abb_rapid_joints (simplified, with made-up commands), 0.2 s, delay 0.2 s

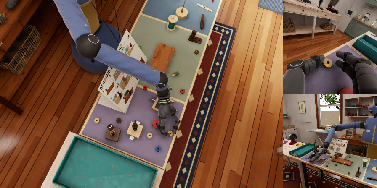R joints 93 28 -125 65 -44 -45 -125, 1144 -453 35, 70 -54 -47, -46 -84 28, 32, tips 0 -27 175, 15 27 177, -15 28 177. Torso joints 645. Base. Camera 1157 -827 1430, -20 30 -93, 78 63 3
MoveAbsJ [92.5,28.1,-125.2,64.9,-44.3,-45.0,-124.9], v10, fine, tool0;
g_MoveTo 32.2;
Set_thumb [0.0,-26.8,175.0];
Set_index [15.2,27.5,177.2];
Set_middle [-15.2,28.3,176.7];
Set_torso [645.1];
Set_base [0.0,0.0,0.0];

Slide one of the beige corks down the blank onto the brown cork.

MoveAbsJ [91.8,27.7,-125.4,64.2,-43.6,-45.0,-124.9], v40, fine, tool0;
g_MoveTo 34.5;
Set_thumb [0.0,-29.2,176.4];
Set_index [15.2,27.9,177.9];
Set_middle [-15.2,28.1,178.4];
